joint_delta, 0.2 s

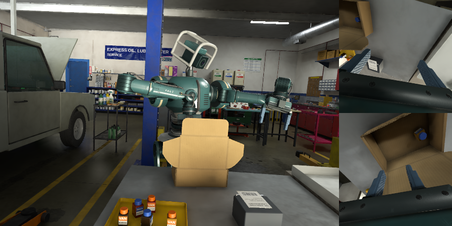R joints 100 47 -103 131 79 -83 111, 373 -158 995, 21 -5 -98, 43 90 5, 48. L joints 81 54 -64 99 95 -91 21, 493 227 1087, 14 -31 -94, 42 88 -23, 110. Torso joints 432. Base. Camera 1301 -643 1243, -92 38 -12, 37 93 5

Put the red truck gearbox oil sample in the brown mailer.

R537591525510566460474500 B500500500
